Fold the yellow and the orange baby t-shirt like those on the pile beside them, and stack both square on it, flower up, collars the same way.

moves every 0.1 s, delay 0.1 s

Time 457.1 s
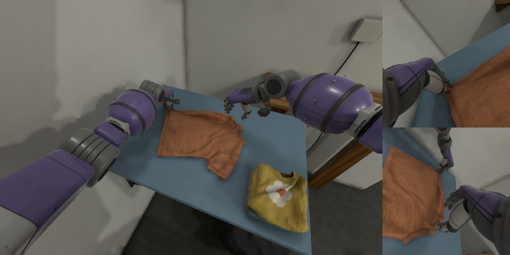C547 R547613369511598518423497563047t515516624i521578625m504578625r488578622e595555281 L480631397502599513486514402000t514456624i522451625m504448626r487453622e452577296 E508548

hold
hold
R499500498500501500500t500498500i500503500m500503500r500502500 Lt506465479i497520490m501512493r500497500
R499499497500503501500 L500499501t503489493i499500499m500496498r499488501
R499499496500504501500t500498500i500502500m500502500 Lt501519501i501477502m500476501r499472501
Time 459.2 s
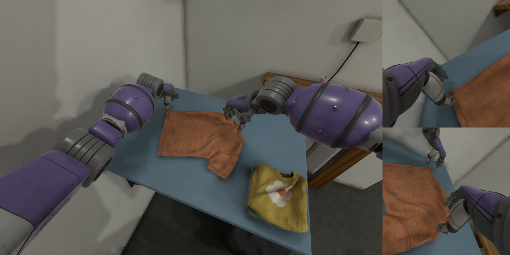C547 R542612354507600507456497590052t515513624i521580625m504580625r488581622e602556275 L480624396502599514485514402052t515487624i521420625m504419625r487419621e448577295 E508548

R496500487500509502500 L499491491499502499500
R495501487500510502500 L498492488499503499500
R495502487499510503500 L498493484499503499500
R495502487499509503500 L499492481498502499500e482506491
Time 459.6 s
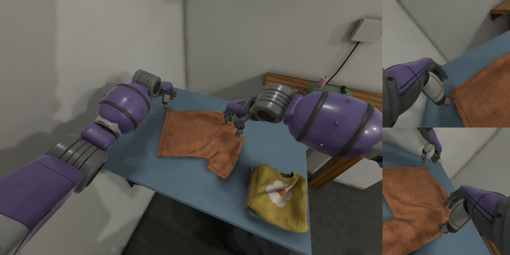C547 R540612349505600506469496595052t515513624i521580625m504580625r488581622e603559273 L480620391503599513482513403052t515487624i521420625m504419625r487419621e443580293 E508548

R495502486499510502500 L499493478498502499500
R494503485499510502500 L498493476498503499500
R494503485499510502500 L498494474498503499500
R494503485500510502500e500504498 L498495473498503499500
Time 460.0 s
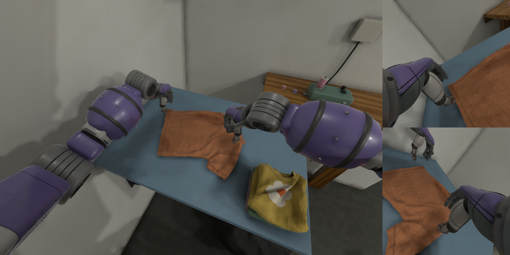C547 R538613343502600504483496598052t515513624i521580625m504580625r488581622e603562271 L479617382505599510478511403052t515487624i521420625m504419625r487419621e436583287 E508548

R494504485500510502500 L498496472498503499500
R495504485499510502500 L498497472498503499500
R494503485499509503500 L498498473498503499500
R494503485499509503500 L498500474498502499500
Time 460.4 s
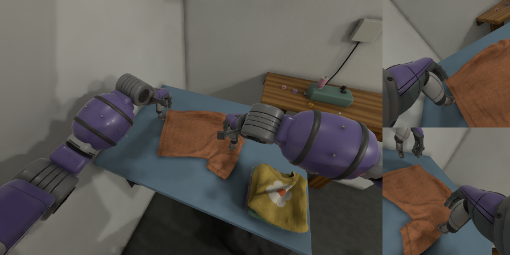C547 R536614337499600504498496600052t515513624i521580625m504580625r488581622e602564270 L479615370507599508475509404052t515487624i521420625m504419625r487419621e429586281 E508548

R494504485500509502500 L498501474498502499500
R494504484500509501500 L498503473498502499500
R493505482500508501500 L498503472499502499500
R494505482500508502500 L498504473499502500500
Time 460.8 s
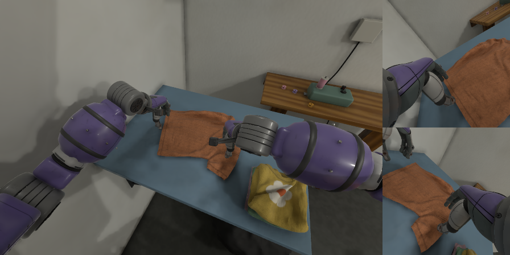C547 R533616330496600504511496599052t515513624i521580625m504580625r488581622e600568269 L478616359508600506472508404052t515487624i521420625m504419625r487419621e423589274 E508548

R494506482500508502500 L498505474498503500500
R494507483500507501500 L498506476
R494507483500507501500 L499506477499502499500
R495507485500507501500e495507499 L499506479499502499500
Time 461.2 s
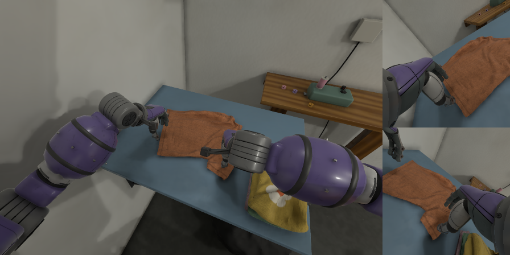C547 R530618323494600505522497598052t515513624i521580625m504580625r488581622e598573267 L477618348509600504469507405052t515487624i521420625m504419625r487419621e418590267 E508548

R495507488500506501500 L499506482499502499500
R496508491500506501500 L499507485499502500500
R497509492500505501500 L499507487499502500500
R498509494500504501500 L499508489
